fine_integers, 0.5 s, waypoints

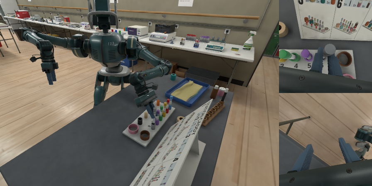R 427 -243 913, 18 0 -98, -92 -35 -17, 60. L 593 397 845, 41 50 -76, 76 -65 -1, 12. Base. Camera 1140 371 1333, -83 -8 -55, -10 99 1
42748,-24313,91335,-24890,17275,-2184,6015,59333,39713,84533,-24560,-11226,-8878,1225,0,0,0

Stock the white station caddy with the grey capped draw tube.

42749,-24310,91336,-24890,17274,-2184,6015,59343,39635,83953,-24567,-11225,-8875,986,0,0,0
